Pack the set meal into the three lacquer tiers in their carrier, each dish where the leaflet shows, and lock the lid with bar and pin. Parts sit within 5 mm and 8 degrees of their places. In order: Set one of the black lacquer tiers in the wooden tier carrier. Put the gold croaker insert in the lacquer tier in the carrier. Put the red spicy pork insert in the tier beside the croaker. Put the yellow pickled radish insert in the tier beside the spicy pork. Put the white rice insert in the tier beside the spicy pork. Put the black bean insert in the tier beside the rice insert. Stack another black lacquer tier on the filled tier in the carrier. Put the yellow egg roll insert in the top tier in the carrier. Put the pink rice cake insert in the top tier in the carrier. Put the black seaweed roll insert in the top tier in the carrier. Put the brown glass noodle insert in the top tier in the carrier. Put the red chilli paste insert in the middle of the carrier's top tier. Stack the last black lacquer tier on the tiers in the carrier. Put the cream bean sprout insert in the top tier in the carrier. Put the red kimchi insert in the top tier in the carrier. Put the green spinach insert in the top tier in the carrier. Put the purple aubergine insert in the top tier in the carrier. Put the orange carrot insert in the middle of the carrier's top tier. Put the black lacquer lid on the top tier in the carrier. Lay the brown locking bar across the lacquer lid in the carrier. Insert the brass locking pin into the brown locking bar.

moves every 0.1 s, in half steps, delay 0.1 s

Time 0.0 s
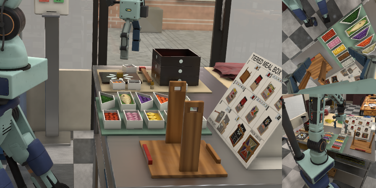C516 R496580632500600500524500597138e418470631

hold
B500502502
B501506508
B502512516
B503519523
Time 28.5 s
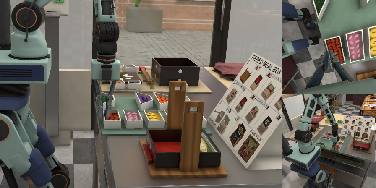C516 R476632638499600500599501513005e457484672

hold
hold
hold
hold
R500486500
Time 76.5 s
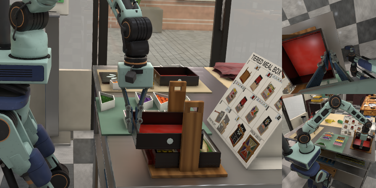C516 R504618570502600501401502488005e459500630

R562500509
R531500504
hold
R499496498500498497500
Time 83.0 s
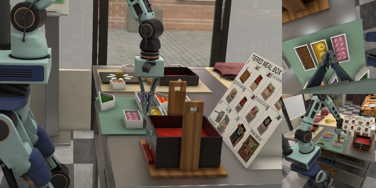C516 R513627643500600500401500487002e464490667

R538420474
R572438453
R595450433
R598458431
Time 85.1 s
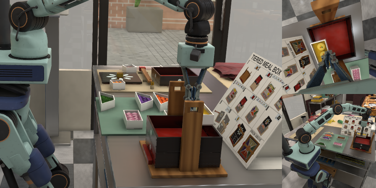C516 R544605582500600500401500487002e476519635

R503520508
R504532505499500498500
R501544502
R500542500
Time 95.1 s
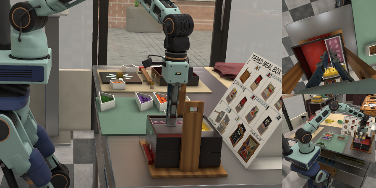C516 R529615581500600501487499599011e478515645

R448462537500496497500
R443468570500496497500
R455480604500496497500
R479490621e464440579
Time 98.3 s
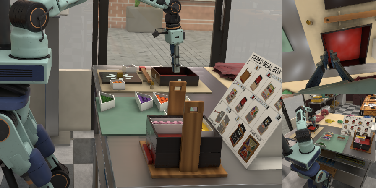C516 R549622779514599503473501596011e463530737

R502500506
hold
hold
R502500499
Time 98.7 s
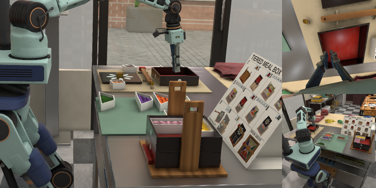C516 R549622781514599504473500596011e464533737

B500502500
B500506500
B500511500
B500516500
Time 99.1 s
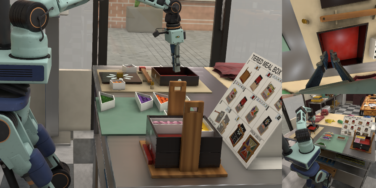C516 R549622782515599504473500596011e464533738

B500520500
B500523501
B500527501
B500530500
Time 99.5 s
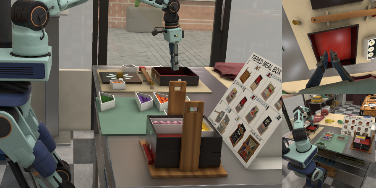C516 R548622791514599504473500596011e463533746

B500532500
B500534501
B500536501
B500537501
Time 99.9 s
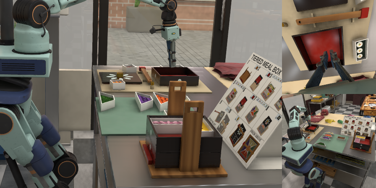C516 R546622806515599504473500596011e461533760

B500538500
B500537500
B500536501
B500534501
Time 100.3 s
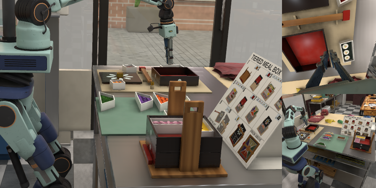C516 R543622823515599504472500596011e458533777

B500534500
B500532500
B500529501
B500524501
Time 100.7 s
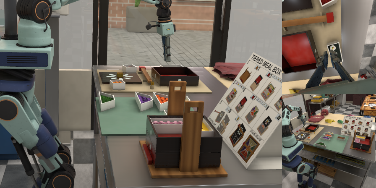C516 R541622837515599504472500596011e456533791

B500520500
B500517500
B500513500
B500508500
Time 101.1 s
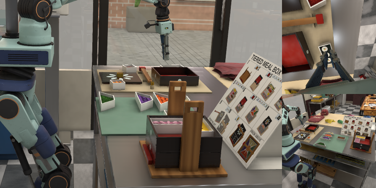C516 R540622846515599504472500596011e455533801

hold
hold
hold
hold
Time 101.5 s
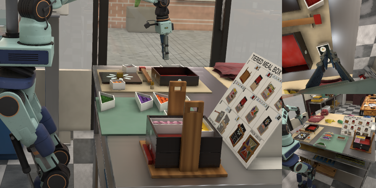C516 R540622847515599504472500596011e455533803

hold
R498510501
R498522504
R498534507500498500500
R498538507
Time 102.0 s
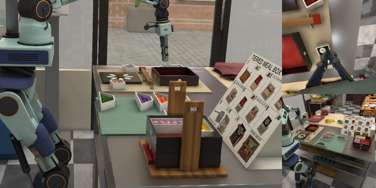C516 R540625847514599504472500596011e455534803

R498534504
R498524501
R500512500
hold
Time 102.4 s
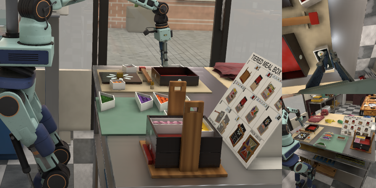C516 R539631848515599504471500596011e456537804

hold
R500500500500500500489
hold
hold
hold
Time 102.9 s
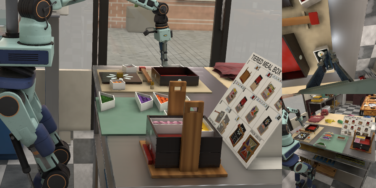C516 R539631848515599504471500596003e456538804

R500498500
R500484500
R500466500
R500440500
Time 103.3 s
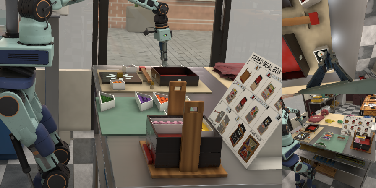C516 R539630848514599504471500596002e455537804

R500424500
R500432500
R500454500
R502478499
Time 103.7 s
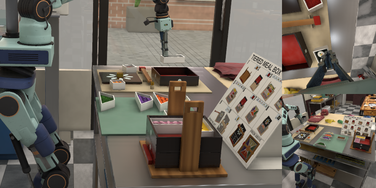C516 R539617848515599505471500596002e454530802

hold
R500498500
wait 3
B500499500
B500495500
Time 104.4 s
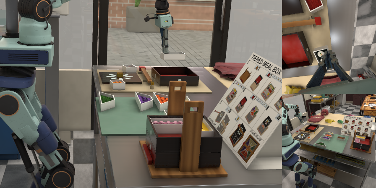C516 R539614848514599504471500596002e454529802

B500490500
B500485500
B500480500
B500476500
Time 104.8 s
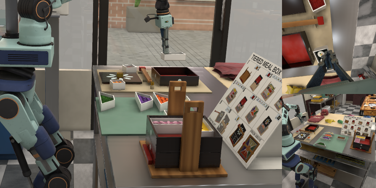C516 R540614844514599504471500596002e455529798

B500472500
B500469500
B500466500
B500464500
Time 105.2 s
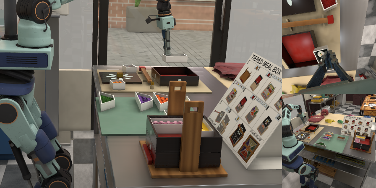C516 R541614833514599504471500596002e456529787

B500464500
B500463500
B500463500
B500464500
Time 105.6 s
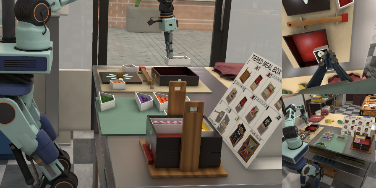C516 R543614817514599504471500596002e458529771

B500467500
B500469501
B500473501
B500476500
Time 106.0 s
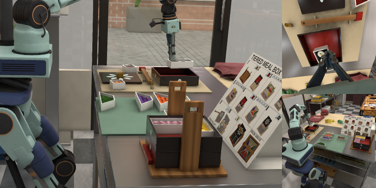C516 R545614802514599505471500596002e460529756

R501500502499500498500 B500480500
B500485500
B500490500
B500495500
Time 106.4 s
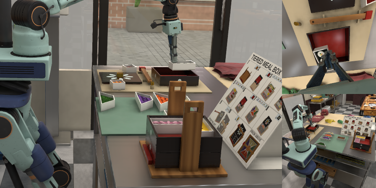C516 R547614794515599504471500596002e461529748

hold
hold
R499498486
R501494464
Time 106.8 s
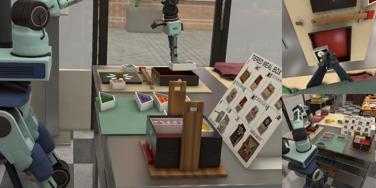C516 R547614793515599504471500596002e461529746

R504490435500502500500
R506490408
R505488386
R505488374498502501500
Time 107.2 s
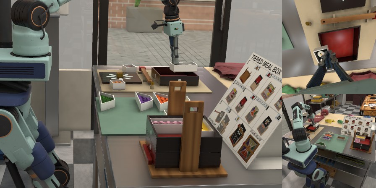C516 R547613779515599504472500596002e460519743

R506488368498504501500e498446457
R506488368e502454456
R507488370e504458452
R507488372497502500500
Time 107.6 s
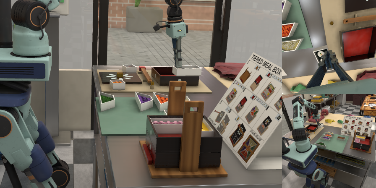C516 R548610751515599504474500597002e459506733

R506490368497504500500
R507490370498504501500
R507490372
R507490370500502500500
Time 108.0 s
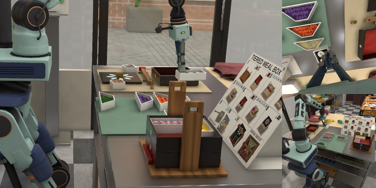C516 R550608723515599504476500597002e461499721

R507488370499504498500e513488448
R505488371e516494451
R507490372498502501500e519496446
R507490370498504501500e521500442
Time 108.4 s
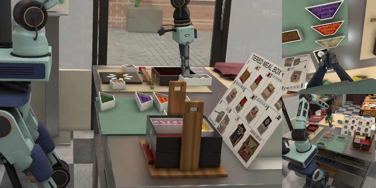C516 R551606694515599503478500597002e465496708

R505490371e521504442
R505490371499504498500e520508440
R507490372e522512439
R507490370e522516436
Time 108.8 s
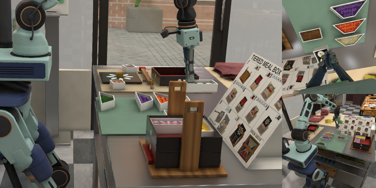C516 R552604666514599503480500598002e469497695

R507490372499502498500
R507490370497504500500
R507490372
R506490368499504498500
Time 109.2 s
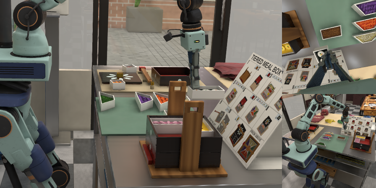C516 R553602638514599502482500598002e474501680

R505492366
R501492372499504498500
R494494372e511554419
R484496372499504498500
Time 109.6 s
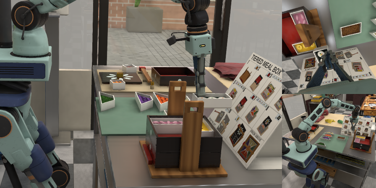C516 R554600609514599502484500599002e478511661

R465502374
R450508380499502498500
R443512398499502498500
R442514413
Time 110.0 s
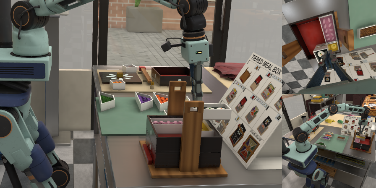C516 R547601582514599502485500599002e476521643

R458510441500502500500
R472506463
R488502484
R498500497
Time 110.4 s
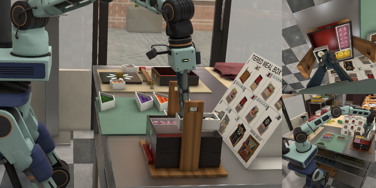C516 R537603568514599502487500599002e471525634

hold
hold
R502510499499500498500
R503518498
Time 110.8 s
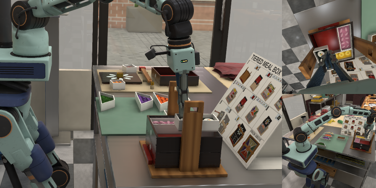C516 R537603568514599501487500599002e471525634

R506520495
R508520494
R505532496
R502542499
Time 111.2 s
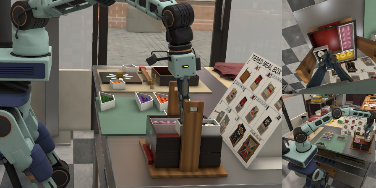C516 R538608567514599501487501599002e472528633

R500540500
R500530500
R500516500
hold
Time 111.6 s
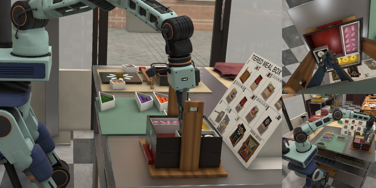C516 R538616567514599501487501599002e473531632

hold
hold
R500500500500500500510
R500500500500500500505
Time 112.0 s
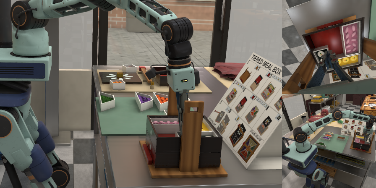C516 R538616567515599501487501599002e473531632

hold
hold
R500494500
R500480500
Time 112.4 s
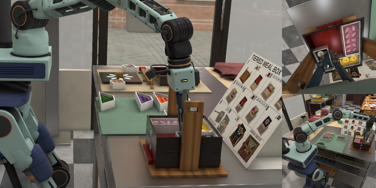C516 R538616567515599501487501599011e473531632

R508470511500492500500
R520468533500478503500
R537472560500464503500
R554476582499452506500
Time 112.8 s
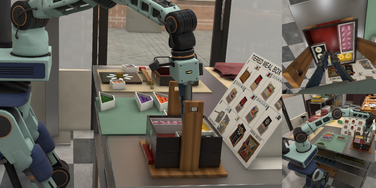C516 R541610571514599502476501597011e473529634

R558482594498448507500
R554488602498446504500
R543494610498446504500e527482562
R524502612498446504500e524468575
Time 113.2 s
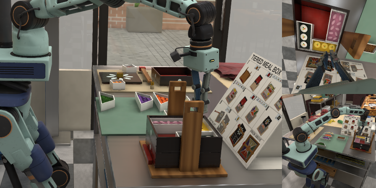C516 R553607592509600505440501580011e478529642

R507512612498446504500e512450579
R491524614495446504500
R481532614495446504500
R474540615495444504500
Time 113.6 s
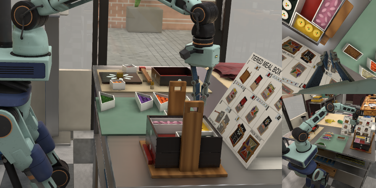C516 R554611617504600505413501550011e481519658

R469542608495446504500
R467544610497446502500
R469544606496448501500
R473540590496456501500
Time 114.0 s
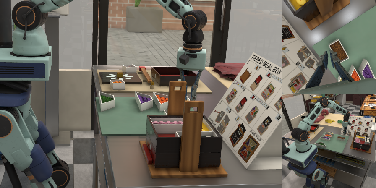C516 R547620641501600502401501511011e479509673

R478530571498466501500e493488538
R486518545498478501500
R492508523498488501500
hold
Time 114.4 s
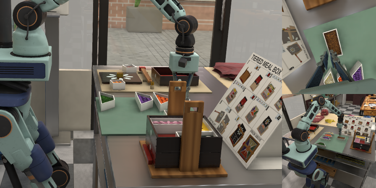C516 R543626654500600499401500488011e477505681

R500502500
hold
hold
R502512499502500499500
